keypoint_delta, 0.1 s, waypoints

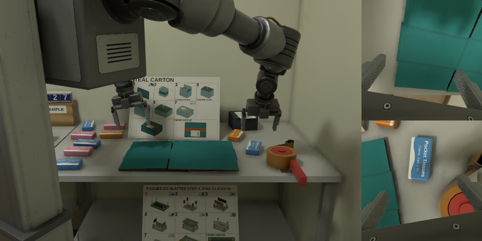R 297 392 1169, 1 93 38, 100 0 -2, 110. L -190 385 1198, 17 98 -1, 98 -17 -5, 110. Base. Camera 517, 0 30 96, 100 1 0

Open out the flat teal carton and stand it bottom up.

R501502500501500501501499501 L501501503499500499499500498 B535500499
